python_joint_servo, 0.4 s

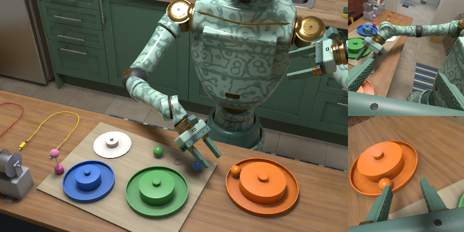R joints 65 25 -55 91 -124 59 -33, 600 10 85, 35 76 -55, 91 -42 0, 50. L joints 64 47 -4 115 -95 114 -55, 399 199 348, 3 -90 -44, -100 -4 1, 110. Torso joints 273. Camera 1498 162 1043, -72 -22 -65, -29 96 -1
right.servo_j([1.133, 0.440, -0.966, 1.591, -2.163, 1.036, -0.572])
right.gripper.move(0.050)
left.servo_j([1.118, 0.818, -0.065, 2.013, -1.661, 1.993, -0.968])
left.gripper.move(0.110)
torso.move(0.273)

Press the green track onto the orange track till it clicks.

right.servo_j([1.135, 0.560, -0.881, 1.571, -2.175, 1.019, -0.495])
